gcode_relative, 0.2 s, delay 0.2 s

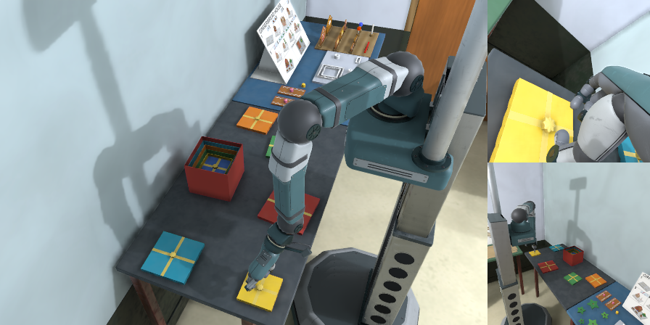R 302 407 47, 13 -1 -99, 40 92 4, 22, tips 17 22 106, 16 73 108, 6 43 74. Base. Camera 55 996 1213, 30 -64 -71, -92 -38 -4

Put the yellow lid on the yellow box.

G91 G1 X0.1 Y0.5 Z-17.3 A0.0 B0.1 C0.2 S14.0
M100 (index) 0.4 -2.0 0.0
